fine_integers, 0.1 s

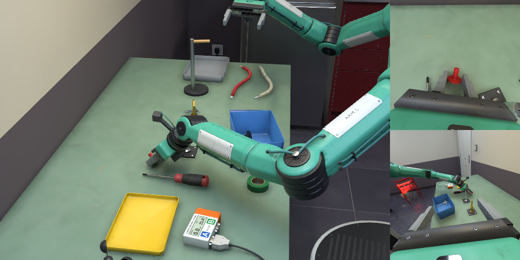R 633 -137 313, -4 97 -26, 100 5 4, 110. L 765 337 23, 67 -15 -73, -22 -98 0, 36. Camera 209 1399 822, 32 -80 -51, -93 -36 -2
63340,-13738,31300,-13398,-14568,-10736,11000,76466,33660,2257,28252,-3152,11277,3575

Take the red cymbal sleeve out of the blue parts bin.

63389,-13750,31255,-13397,-14568,-10743,11000,76205,33705,1906,28258,-3150,11210,3250
